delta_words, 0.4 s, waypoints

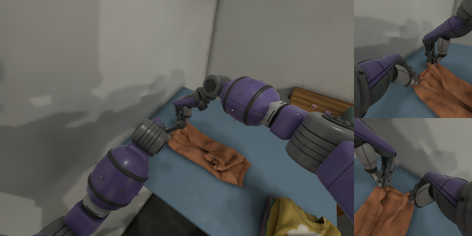R 20 488 426, -6 99 -12, -81 2 58, 0, tips 15 39 124, 21 52 126, 3 50 125, -13 47 122. L -36 486 348, 34 93 17, 46 -1 -89, 0, tips 16 -41 126, 24 -53 126, 5 -49 126, -12 -47 121. Base. Head 8 48. Camera 545, 0 74 67, 100 0 0

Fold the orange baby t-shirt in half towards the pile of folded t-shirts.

R right 4 up 7 near 3 tipaway 0t506542474i497472485m501488493r500501500 L right 4 up 7 near 3 open 1t501474490i496517493m500508495 B500500500 E501500
